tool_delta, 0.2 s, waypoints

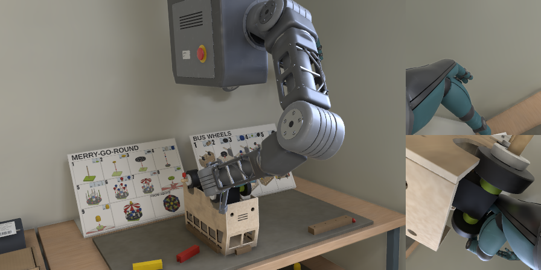R 131 377 1215, 88 18 45, -46 5 89, 0, tips 18 36 106, 18 56 108, 6 45 63, -10 43 56. L 406 38 1625, 0 100 0, -89 0 -45, 96, tips 15 12 123, 21 -106 124, 4 -106 125, -13 -107 122. Base. Camera 589, -1 19 98, 100 6 0

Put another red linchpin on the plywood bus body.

R500499500500500500504t500495501i500504500m500500500r500500500 L500500500 B500500500
